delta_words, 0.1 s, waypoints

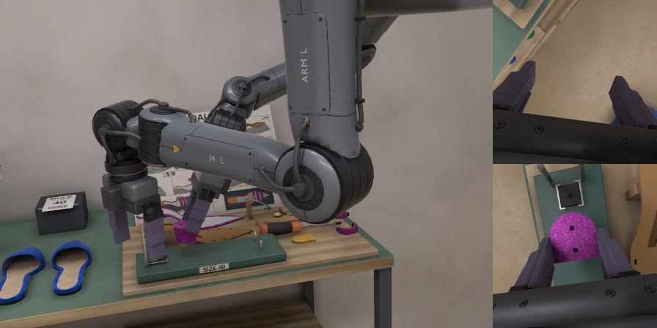R -142 396 1061, -42 90 -9, -22 0 98, 54. L -208 352 856, 0 100 7, 71 5 -70, 94. Base. Camera 504, -2 25 97, 100 7 0

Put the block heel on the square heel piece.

R left 23 down 3 near 5 close 10 L right 0 B500500500
